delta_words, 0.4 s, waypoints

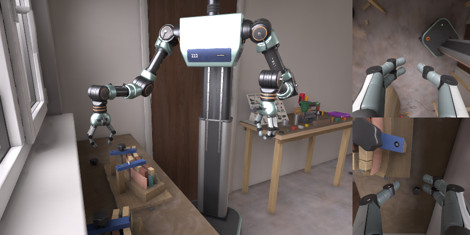R -350 367 969, -3 100 0, -84 -2 -54, 48, tips 0 -33 146, 12 32 146, -12 32 147. L 373 303 886, 0 100 1, -33 -1 94, 23, tips 0 21 145, 12 -19 146, -12 -19 146. Base. Camera 1320, 0 25 97, 100 1 0

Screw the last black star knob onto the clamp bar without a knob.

R left 62 down 70 away 63 ccw 33 tipright 1 close 1t500500500i500500500m500500500 L right 1 near 1 tipaway 0 open 1t500501500i500500500m500500500 B500500500
